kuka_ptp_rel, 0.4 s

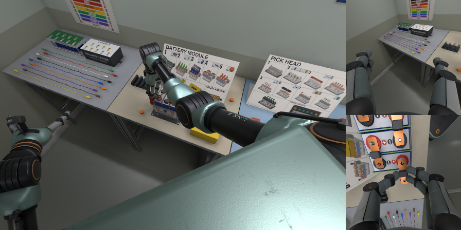R joints 47 -9 46 -4 -96 -126, 628 -140 166, -5 4 -100, -67 74 6, 12, tips 0 -16 146, 12 14 146, -12 12 146. L joints -13 17 136 0 -55 92, 530 283 348, 93 4 -37, -5 -97 -25, 126, tips 0 75 145, 12 -74 147, -12 -74 147. Torso joints 935. Base. Camera 117 -25 800, 47 -20 -86, -39 -92 0

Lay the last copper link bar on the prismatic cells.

R: PTP_REL {A1 -1.58, A2 -0.33, A3 2.29, A4 -0.56, A5 0.60, A6 1.96}
R: GRIP(0.3)
